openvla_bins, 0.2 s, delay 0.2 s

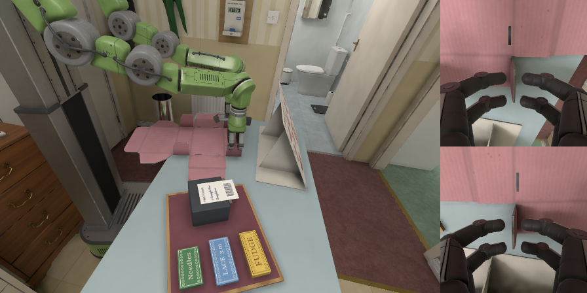R 57 -4 816, -6 79 61, -3 -61 79, 20, tips 18 -18 131, 18 17 130, -18 17 130, -18 -18 130. L 50 -151 1007, -6 79 60, -3 -61 79, 19, tips 18 17 130, 18 -17 130, -18 -17 130, -18 17 130. Base. Camera 553, 6 -79 -61

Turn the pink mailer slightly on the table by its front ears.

129 133 132 128 128 128 20 128 126 129 128 129 129 128 129 129 128 127 129 127 132 131 128 128 128 20 128 130 129 128 127 129 128 127 129 128 129 129 128 128 128
